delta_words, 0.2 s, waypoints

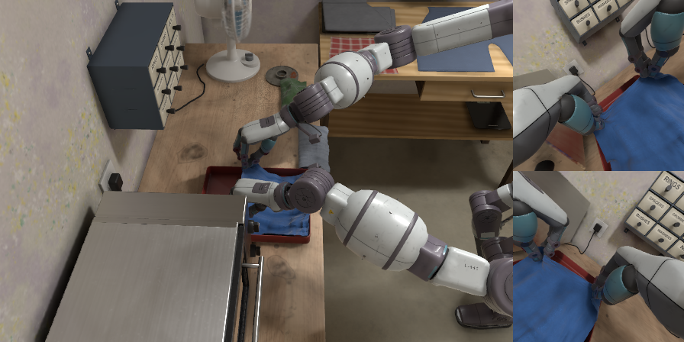R -65 934 891, -34 94 -4, -93 -34 -12, 0, tips 21 51 153, 30 63 155, 5 59 154. L -77 954 726, -32 94 10, 90 33 -27, 0, tips 20 -47 154, 31 -62 155, 6 -60 155. Base. Camera 1855, -3 74 67, 100 4 0

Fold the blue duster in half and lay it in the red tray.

R left 9 down 1 away 3 tipaway 0t502521492i499486494m501494496 L left 9 down 1 away 1 tipaway 0t504475491i498516493m501507496 B500500500
